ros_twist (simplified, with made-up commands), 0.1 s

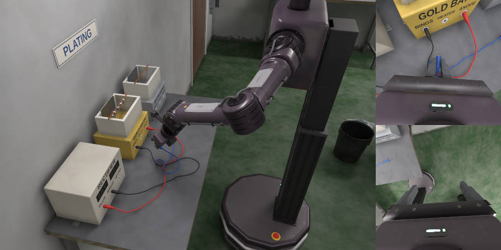R 461 -390 447, 0 0 -100, 0 -100 0, 110. L 497 327 90, 46 -20 -87, -40 -92 0, 11. Base. Camera 80 1158 925, 26 -74 -62, -95 -32 -1

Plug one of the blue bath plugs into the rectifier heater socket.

right_twist: {linear: {x: 0.000, y: 0.000, z: 0.000}, angular: {x: 0.00, y: 0.00, z: 0.00}}
right_gripper: {position: 0.110}
left_twist: {linear: {x: 0.038, y: 0.227, z: 0.000}, angular: {x: -0.02, y: 0.01, z: 0.65}}
left_gripper: {position: 0.000}
cmd_vel: {linear: {x: 0.000, y: 0.000}, angular: {z: 0.00}}
